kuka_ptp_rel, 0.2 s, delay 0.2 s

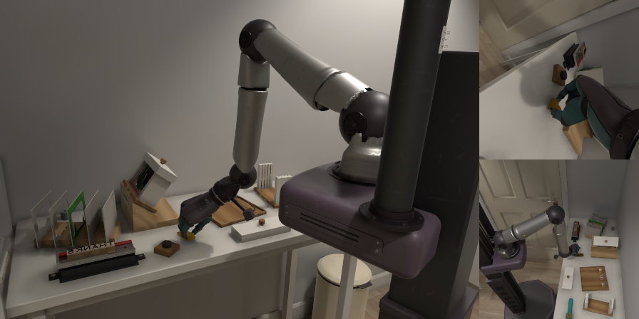R joints 5 66 2 110 -54 -43 -42, 512 88 23, 51 -6 -86, 12 99 0, 7, tips 15 31 124, 16 61 125, 6 44 70, -10 40 62, -21 39 56. Torso joints 797. Base. Camera -237 653 533, 67 -68 -29, -70 -71 4

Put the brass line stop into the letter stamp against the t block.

PTP_REL {A1 -2.82, A2 -4.53, A3 0.68, A4 3.34, A5 8.70, A6 1.66, A7 -0.40}
GRIP(0.0)
SET_middle({middle_x 0.0, middle_y 0.1, middle_z -1.4})
SET_ring({ring_x 0.1, ring_y 0.5, ring_z -1.3})
SET_little({little_x -0.4, little_y -0.2, little_z -1.1})
